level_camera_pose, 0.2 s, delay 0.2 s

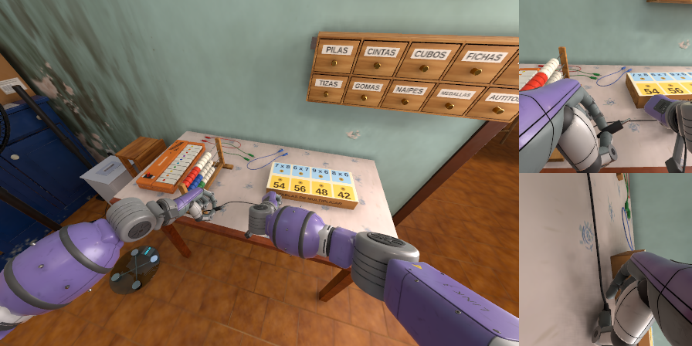R 84 593 407, 63 74 22, -29 -4 96, 11, tips 17 28 106, 17 65 108, 6 43 74, -10 40 66. L -136 458 305, 58 81 5, -1 8 -100, 0, tips 19 -36 106, 19 -55 108, 7 -45 63, -10 -43 56. Base. Camera 594, 0 69 72, 100 0 0
R521648352563574522471496596011t500500500i500500500m500500500r500500500 L466615326558581505499508400000t500500500i500500500m500500500r500500500 B500500500

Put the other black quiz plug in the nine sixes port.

R521649352563575522472496596004t501505500i501495500 Lt501478485i505522483m500501500
